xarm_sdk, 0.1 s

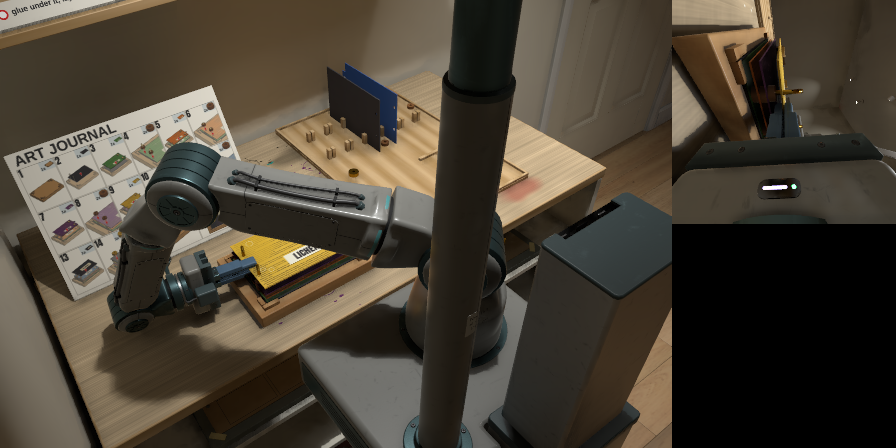R 421 174 70, -14 -99 -2, 0 -2 100, 1. Base. Camera -352 448 863, 64 -39 -66, -56 -83 -5
arm.set_servo_cartesian([420.6, 174.5, 70.1, 90.9, 0.0, -7.9])
arm.set_gripper_position(11)
base.move(0.0, 0.0, 0.0)

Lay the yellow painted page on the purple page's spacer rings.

arm.set_servo_cartesian([420.5, 174.4, 70.1, 90.6, 0.3, -7.9])
arm.set_gripper_position(127)
base.move(0.2, 0.0, 0.0)
